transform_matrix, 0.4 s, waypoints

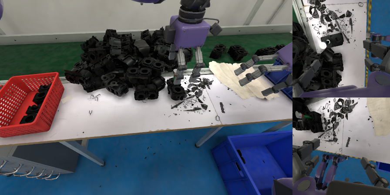R 476 -421 149, 12 42 -90, -23 -87 -43, 128. L 554 -156 185, 0 0 -100, -100 -9 0, 128. Camera 212 -7 461, 62 -6 -78, -10 -100 0
right matrix: 0.966 -0.231 0.119 0.476 -0.260 -0.870 0.418 -0.421 0.007 -0.435 -0.900 0.149; gripper: 0.128
left matrix: 0.092 -0.996 0.003 0.554 -0.996 -0.092 -0.002 -0.156 0.002 -0.003 -1.000 0.185; gripper: 0.128

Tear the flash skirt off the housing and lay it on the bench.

done
